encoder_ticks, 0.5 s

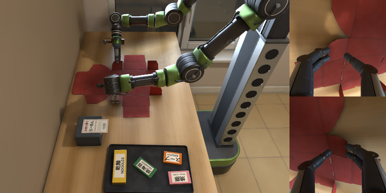R joints 6 33 53 55 -93 83, 654 -159 47, 0 26 -97, 0 -97 -26, 34, tips 0 -24 146, 12 27 148, -12 27 148. L joints 6 33 53 55 -93 83, 654 156 48, 0 -27 -96, 0 -96 27, 34, tips 0 24 145, 12 -27 147, -12 -27 147. Torso joints 659. Base. Camera 575 1018 928, -6 -69 -72, -100 5 3
2121,2421,2656,2670,992,2992,34,0,-24,146,12,27,148,-12,27,148,2119,2421,2656,2675,993,2993,34,0,24,145,12,-27,147,-12,-27,147,659,0,0,2048

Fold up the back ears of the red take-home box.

2125,2430,2651,2791,968,3004,24,0,-24,146,12,16,144,-12,16,144,2123,2423,2664,2794,971,3012,22,0,24,145,12,-16,144,-12,-15,144,658,0,0,2048
